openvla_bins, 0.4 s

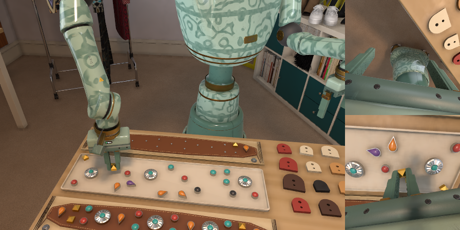R -174 147 819, 0 82 57, -99 8 -13, 15. L 548 -20 948, 1 82 57, -88 28 -39, 110. Base. Camera 628, -1 -82 -57

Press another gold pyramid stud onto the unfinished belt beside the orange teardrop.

181 112 131 127 137 134 0 128 128 128 128 128 128 255 128 128 128
